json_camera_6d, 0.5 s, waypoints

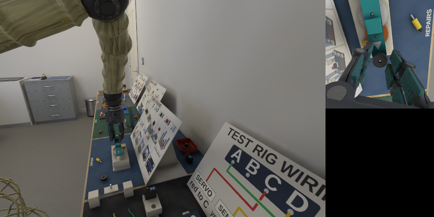R -239 146 842, -1 94 33, -99 -5 11, 34. Camera 520, 1 -94 -34
{"arm": {"position": [-0.239, 0.146, 0.842], "rotation": [-0.122, 0.329, -0.936, -0.992, -0.049, 0.112], "gripper": 0.034}}

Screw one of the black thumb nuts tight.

{"arm": {"position": [-0.238, 0.145, 0.842], "rotation": [-0.122, 0.329, -0.936, -0.992, -0.049, 0.112], "gripper": 0.013}}
